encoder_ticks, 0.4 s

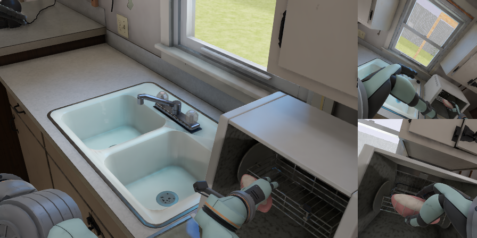R joints -28 65 17 125 18 -52 115, 394 -510 223, 68 4 -73, 53 -71 45, 43, tips 12 11 104, 18 67 105, 3 66 105. L joints 61 61 -14 109 123 -72 103, 434 110 552, -21 -94 -27, -97 17 15, 81, tips 13 10 103, 18 -89 104, 3 -89 105. Torso joints 404. Camera -279 -526 811, 82 25 -52, 29 -96 1
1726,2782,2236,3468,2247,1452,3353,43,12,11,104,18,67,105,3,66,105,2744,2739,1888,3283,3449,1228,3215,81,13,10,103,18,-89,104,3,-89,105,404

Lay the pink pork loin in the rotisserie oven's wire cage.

1767,2798,2213,3432,2259,1434,3369,28,14,25,102,17,59,104,3,60,103,2744,2739,1888,3282,3449,1228,3215,81,13,10,103,18,-89,104,3,-89,105,404
